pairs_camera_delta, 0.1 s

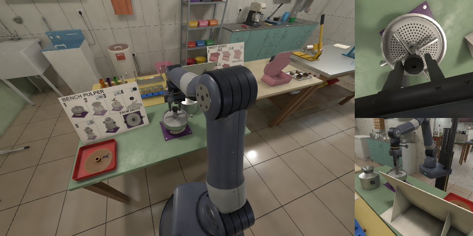R -14 -55 700, 0 65 76, -100 6 -6, 43. Camera 675, 0 -66 -75

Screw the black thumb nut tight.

position x=-1 y=+0 z=+1 rotation rx=+0.4 ry=+0.0 rz=-0.1 grip=-21
